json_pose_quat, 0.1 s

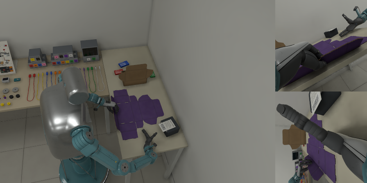R 486 -141 867, -32 92 23, 62 39 -68, 90, tips 122 2 32, 21 106 124, 8 108 125. L 370 116 829, 27 -40 -88, -92 16 -36, 0, tips 16 -40 124, 23 -51 125, 5 -53 124. Base. Camera 60 -867 2387, 28 56 -78, 92 -38 6
{"right": {"position": [0.486, -0.141, 0.867], "rotation": [0.765, -0.523, -0.332, -0.176], "gripper": 0.090, "thumb": [0.122, 0.002, 0.032], "index": [0.021, 0.106, 0.124], "middle": [0.008, 0.108, 0.125]}, "left": {"position": [0.370, 0.116, 0.829], "rotation": [0.017, 0.600, -0.760, 0.249], "gripper": 0.000, "thumb": [0.016, -0.040, 0.124], "index": [0.023, -0.051, 0.125], "middle": [0.005, -0.053, 0.124]}, "base": [0.000, 0.000, 0.000]}

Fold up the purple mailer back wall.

{"right": {"position": [0.486, -0.142, 0.863], "rotation": [0.765, -0.525, -0.331, -0.173], "gripper": 0.092, "thumb": [0.122, 0.000, 0.031], "middle": [0.001, 0.114, 0.124]}, "left": {"position": [0.371, 0.116, 0.831], "rotation": [0.017, 0.599, -0.761, 0.248], "thumb": [0.018, -0.066, 0.111], "index": [0.019, -0.033, 0.116], "middle": [0.005, -0.046, 0.121]}}
